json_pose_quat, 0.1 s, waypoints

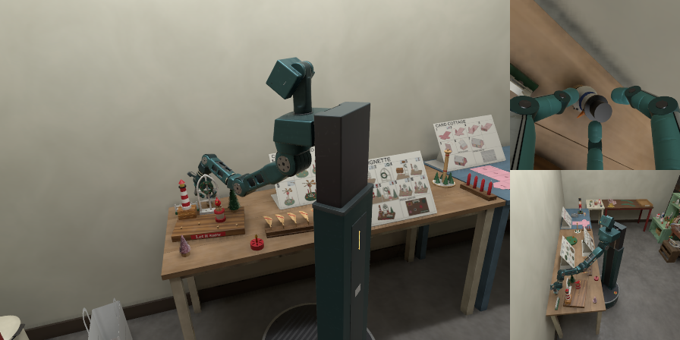R 723 -76 79, 28 -39 -88, -44 -86 24, 46, tips 0 -31 152, 27 16 152, -28 16 152. Base. Camera -535 863 783, 64 -68 -36, -75 -65 -10
{"arm": {"position": [0.723, -0.076, 0.079], "rotation": [0.166, 0.947, -0.202, 0.185], "gripper": 0.046, "thumb": [0.000, -0.031, 0.152], "index": [0.027, 0.016, 0.152], "middle": [-0.028, 0.016, 0.152]}, "base": [0.000, 0.000, 0.000]}

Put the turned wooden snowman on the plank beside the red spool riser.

{"arm": {"position": [0.723, -0.076, 0.080], "rotation": [0.165, 0.947, -0.202, 0.185], "gripper": 0.032, "thumb": [0.000, -0.026, 0.151], "index": [0.022, 0.013, 0.150], "middle": [-0.023, 0.013, 0.151]}}
